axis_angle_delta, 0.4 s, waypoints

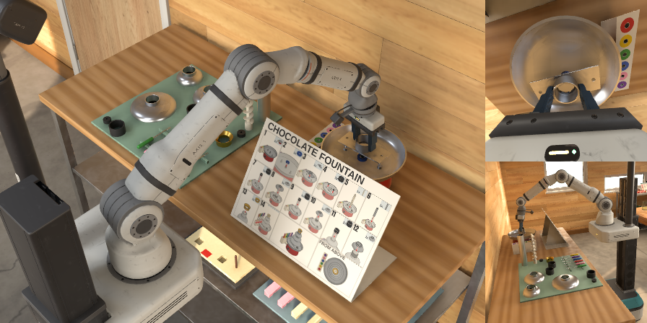R 737 -139 151, 15 -3 -99, 15 99 0, 49. Base. Camera -453 -906 1384, 50 53 -68, 71 -71 -3

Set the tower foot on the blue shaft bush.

position: -0.1 0.0 -0.4; gripper: 3.9
